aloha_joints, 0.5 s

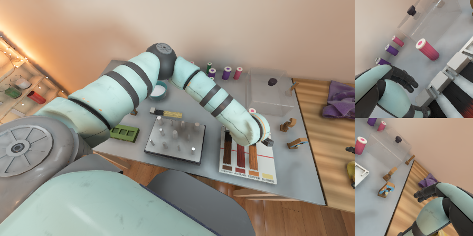R joints 10 65 6 140 85 -107 79, 391 -316 957, 0 0 -100, 100 0 0, 81, tips 13 -10 103, 18 89 104, 3 90 105. L joints 89 22 -93 106 85 -115 160, 432 -16 851, -1 5 -100, -97 -25 -1, 39, tips 13 -14 104, 17 -65 105, 3 -65 105. Torso joints 235. Base. Head 28 52. Camera 127 33 1345, 43 29 -85, 47 -88 -7
[1.561, 0.388, -1.616, 1.847, 1.477, -2.014, 2.785, 0.48, 0.013, -0.014, 0.104, 0.017, -0.065, 0.105, 0.003, -0.065, 0.105, 0.174, 1.134, 0.096, 2.450, 1.487, -1.866, 1.372, 1.00, 0.013, -0.010, 0.103, 0.018, 0.089, 0.104, 0.003, 0.090, 0.105, 0.235, 0.000, 0.000, 0.000, 0.490, 0.909]

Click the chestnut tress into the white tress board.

[1.547, 0.377, -1.634, 1.907, 1.453, -2.024, 2.892, 0.48, 0.013, -0.014, 0.105, 0.017, -0.066, 0.105, 0.003, -0.065, 0.105, 0.175, 1.134, 0.095, 2.449, 1.487, -1.866, 1.373, 1.00, 0.013, -0.010, 0.103, 0.018, 0.089, 0.104, 0.003, 0.090, 0.105, 0.235, 0.000, 0.000, 0.000, 0.490, 0.909]
